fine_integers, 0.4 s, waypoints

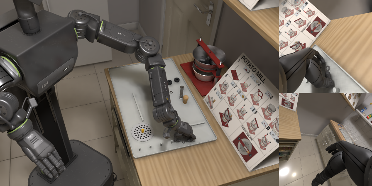R 401 -300 318, 0 0 -100, 100 0 0, 81, tips 13 -10 103, 18 89 104, 3 90 105, -11 90 102, -24 88 86. L 624 187 5, 0 0 -100, -83 -56 0, 15, tips 14 -20 90, 14 -59 91, 5 -37 63, -8 -34 55, -18 -33 50. Base. Camera 848 -521 1012, -38 60 -70, 84 54 0
40130,-30010,31783,-22208,-22205,33,8060,1255,-1038,10328,1775,8900,10427,331,8963,10528,-1054,8991,10218,-2366,8785,8576,62351,18745,515,-27714,14761,-30,1522,1351,-1982,9022,1412,-5872,9136,529,-3655,6275,-836,-3394,5543,-1751,-3250,4964,0,0,0

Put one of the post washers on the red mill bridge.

40140,-30017,31778,-22217,-22214,33,8060,1252,-1034,10329,1776,8898,10428,330,8961,10529,-1056,8989,10218,-2367,8783,8577,62300,18758,157,-27719,14756,-33,1403,1402,-2227,9023,1414,-5629,9131,517,-3659,6299,-843,-3418,5547,-1721,-3251,4951,-3,-2,-2
